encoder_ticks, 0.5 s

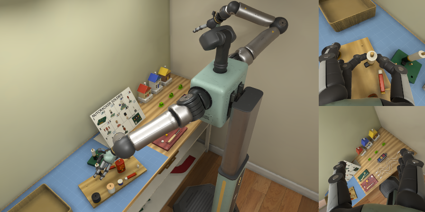R joints 48 124 -11 129 -71 20 -101, 402 -480 629, 63 -12 -77, -58 -73 -36, 126, tips 0 -75 145, 23 74 147, 0 74 147, -23 74 147. L joints 61 65 -103 99 -33 -66 -114, 531 517 127, 49 59 -64, 77 -63 0, 15, tips 0 17 144, 23 -80 144, 0 -16 146, -23 -80 144. Torso joints 935. Base. Camera -372 1019 1366, 48 -60 -64, -80 -60 -4
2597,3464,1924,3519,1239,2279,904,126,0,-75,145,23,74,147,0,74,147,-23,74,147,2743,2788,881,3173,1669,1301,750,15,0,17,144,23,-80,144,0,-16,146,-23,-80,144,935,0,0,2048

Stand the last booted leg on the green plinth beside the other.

2598,3464,1924,3520,1239,2278,905,126,0,-75,145,23,74,147,0,74,147,-23,74,147,2537,2708,1300,3217,1136,1181,1056,1,0,-11,128,23,-79,145,0,28,117,-23,-79,145,936,0,0,2048
